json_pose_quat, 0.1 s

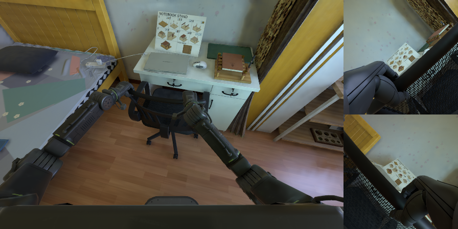R 590 -69 927, 50 0 -87, 87 7 50, 2, tips 14 17 103, 17 33 101, 4 32 99, -9 40 52, -19 35 43. L 652 211 924, 46 -20 -87, -79 35 -50, 2, tips 13 -26 104, 16 -40 103, 4 -40 105, -10 -41 102, -23 -71 92. Base. Head 0 54. Camera 125 1 1454, 58 0 -81, 0 -100 0
{"right": {"position": [0.590, -0.069, 0.927], "rotation": [0.188, 0.659, 0.707, 0.175], "gripper": 0.002, "thumb": [0.014, 0.017, 0.103], "index": [0.017, 0.033, 0.101], "middle": [0.004, 0.032, 0.099], "ring": [-0.009, 0.040, 0.052], "little": [-0.019, 0.035, 0.043]}, "left": {"position": [0.652, 0.211, 0.924], "rotation": [0.144, -0.528, 0.809, -0.216], "gripper": 0.002, "thumb": [0.013, -0.026, 0.104], "index": [0.016, -0.040, 0.103], "middle": [0.004, -0.040, 0.105], "ring": [-0.010, -0.041, 0.102], "little": [-0.023, -0.071, 0.092]}, "base": [0.000, 0.000, 0.000], "head": [-0.002, 0.949]}

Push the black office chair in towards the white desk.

{"right": {"position": [0.597, -0.071, 0.928], "rotation": [0.188, 0.660, 0.705, 0.182], "gripper": 0.000, "thumb": [0.016, 0.050, 0.091], "index": [0.015, 0.026, 0.097], "middle": [0.004, 0.029, 0.096], "ring": [-0.009, 0.039, 0.051]}, "left": {"position": [0.653, 0.211, 0.923], "rotation": [0.146, -0.530, 0.806, -0.218], "gripper": 0.000, "thumb": [0.018, -0.058, 0.089], "index": [0.016, -0.026, 0.096], "middle": [0.004, -0.029, 0.098], "ring": [-0.009, -0.033, 0.097]}, "base": [0.000, 0.000, -0.001], "head": [-0.004, 0.949]}
